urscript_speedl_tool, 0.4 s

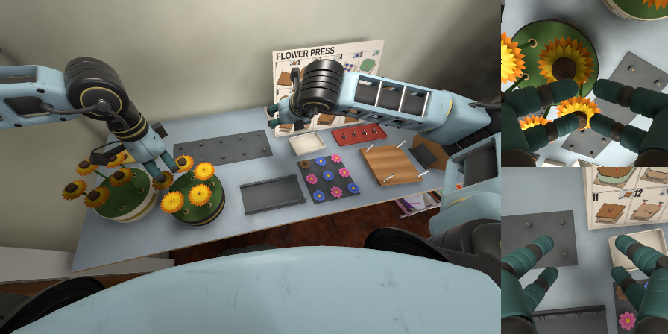R 106 367 387, -7 84 54, 99 0 13, 58, tips 19 -37 131, 19 37 131, -19 37 131, -19 -37 131. L -225 376 222, 0 100 -1, -64 0 77, 11, tips 19 14 109, 19 -13 109, -19 -13 108, -19 12 108. Base. Camera 550, 0 86 51, 100 0 0

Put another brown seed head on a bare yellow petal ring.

speedl(in_tool([0.000, 0.000, 0.000, 0.00, 0.00, 0.00]), a=5) # right
rq_move(124) # right
set_thumb([0.000, 0.000, 0.000]) # right
set_index([0.000, 0.000, 0.000]) # right
set_middle([0.000, 0.000, 0.000]) # right
set_ring([0.000, 0.000, 0.000]) # right
speedl(in_tool([-0.027, 0.207, 0.016, 0.00, -0.01, 0.70]), a=5) # left
rq_move(192) # left
set_thumb([0.000, -0.002, 0.001]) # left
set_index([0.000, 0.000, 0.000]) # left
set_middle([0.000, 0.000, 0.000]) # left
set_ring([0.000, 0.000, 0.000]) # left
set_base([0.000, 0.000, 0.000])
